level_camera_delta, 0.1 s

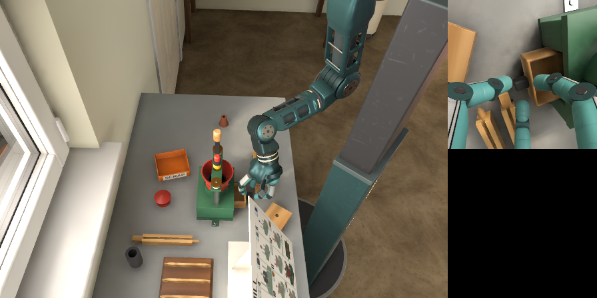R 114 978 628, -26 97 -1, -71 -19 68, 31, tips 0 -23 152, 21 12 153, -21 12 153. Base. Camera 1042, 2 78 63, 100 -3 0

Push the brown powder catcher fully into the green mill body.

R505500498504485498500t500500500i499500500m501500499 B500500500
